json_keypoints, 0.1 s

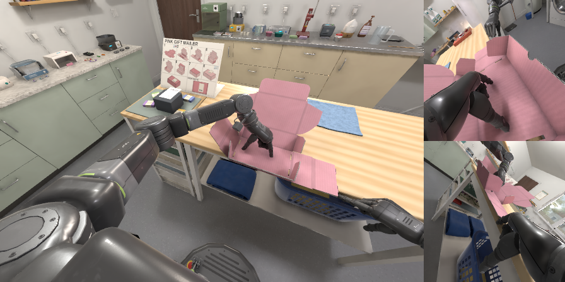R 429 -325 818, 35 28 -89, 44 80 42, 71, tips 15 -12 123, 16 106 124, 6 43 74, -10 40 66, -21 39 60. L 524 25 863, -8 -1 -100, -5 100 -1, 71, tips 15 12 123, 15 -103 125, 6 -43 74, -10 -40 66, -22 -39 59. Base. Head 24 44. Camera 96 31 1354, 61 29 -73, 41 -91 -3
{"right": {"points": [386.8, -359.0, 924.9, 408.7, -361.5, 798.4, 448.6, -288.8, 836.9], "thumb": [15.0, -11.9, 122.8], "index": [15.6, 105.9, 123.6], "middle": [6.2, 43.2, 74.4], "ring": [-10.2, 40.3, 66.2], "little": [-21.2, 39.1, 60.0]}, "left": {"points": [534.4, 26.1, 982.5, 522.0, 70.0, 862.6, 526.9, -20.4, 863.2], "thumb": [15.0, 12.4, 122.9], "index": [15.2, -102.9, 124.5], "middle": [6.3, -43.4, 73.9], "ring": [-9.6, -40.2, 66.2], "little": [-21.6, -38.6, 59.3]}, "base": [0.0, 0.0, 0.000], "head": [0.420, 0.769]}

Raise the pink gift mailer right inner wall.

{"right": {"points": [389.6, -340.0, 931.2, 409.7, -340.6, 804.4, 449.5, -268.2, 843.2], "thumb": [15.0, -12.0, 122.7], "index": [15.5, 106.2, 123.1], "middle": [6.2, 43.1, 74.4], "ring": [-10.2, 40.5, 66.2], "little": [-20.7, 39.1, 59.8]}, "left": {"points": [533.4, 27.1, 971.6, 520.5, 64.5, 852.2, 524.4, -10.9, 852.0], "thumb": [14.0, 2.2, 125.9], "index": [15.1, -91.1, 126.9], "middle": [6.3, -43.6, 74.0], "ring": [-9.7, -40.3, 66.4], "little": [-21.2, -39.2, 58.9]}, "base": [0.0, -0.1, 0.000]}
